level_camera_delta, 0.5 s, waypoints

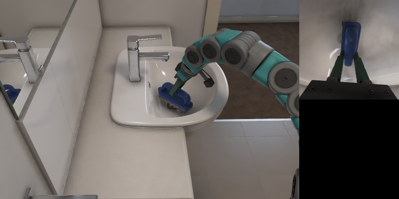R 94 673 777, -27 92 29, -70 2 -71, 25. Camera 1426, -1 68 73, 100 1 0

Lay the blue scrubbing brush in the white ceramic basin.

R500520502500500500527
